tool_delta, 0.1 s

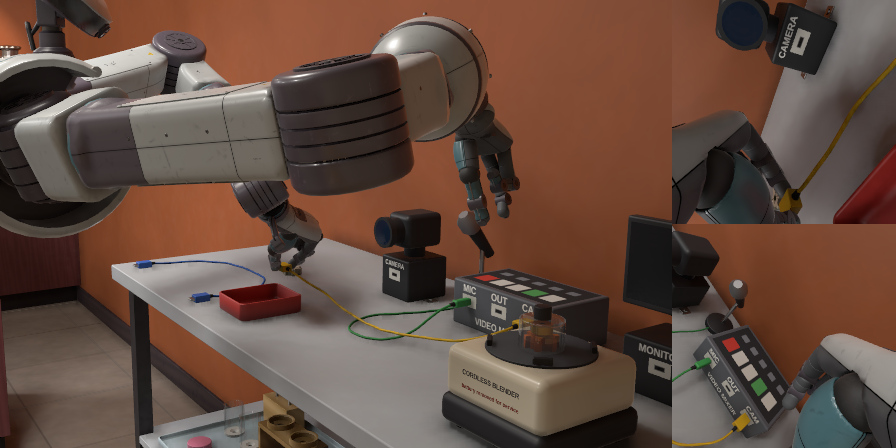R 242 213 1236, 17 98 -12, 60 -1 80, 30, tips 21 23 153, 22 93 154, 9 54 93. L -102 393 1633, -32 76 56, -83 6 -56, 7, tips 21 -38 153, 24 -76 155, 9 -56 79. Base. Camera 462, 0 19 98, 100 0 0

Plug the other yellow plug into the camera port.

R500500500500500500499t500500500i500500500m500500500 L518484476519502523493t501490498i501510498m500501501
